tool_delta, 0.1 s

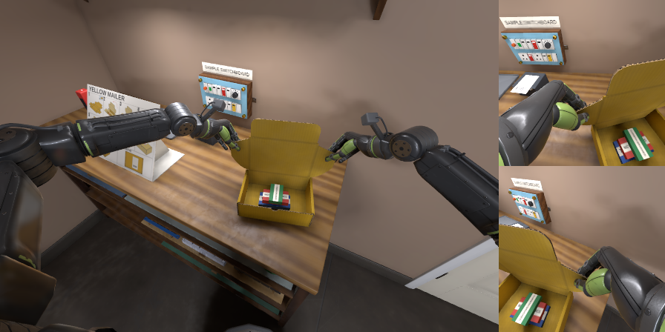R 252 403 469, -57 81 14, 22 -2 98, 0, tips 15 37 124, 21 50 126, 5 50 125, -13 49 122, -28 49 109. L -40 403 521, 56 83 -5, -10 0 -99, 0, tips 15 -38 124, 22 -51 126, 4 -52 125, -13 -51 122, -28 -49 110. Base. Head 12 43. Camera 585, 0 69 72, 100 0 0

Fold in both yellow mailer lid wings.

R503489504487501517501t501515494i499491497m499498499r500498499l500500500 L502510504514501483501t501485495i499508497m500502499r501502499l500500500 B500500500 E500500
